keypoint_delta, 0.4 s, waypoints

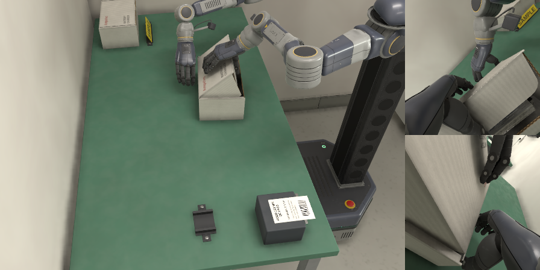R -57 967 1237, 0 100 0, 4 0 -100, 60, tips 15 9 124, 21 84 126, 4 85 125, -12 85 122, -27 87 109. L 62 872 1158, -10 99 1, 99 10 -11, 95, tips 16 7 124, 22 -99 126, 4 -106 125, -13 -102 122, -27 -99 105. Base. Camera 1019, -1 72 69, 100 1 0

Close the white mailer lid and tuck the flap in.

R499500501500500504500499495t500500500i500500500m500500500l500501501 L495499501497494499525506495t499501500i498497499m500516500r500516500l500513504 B500500500
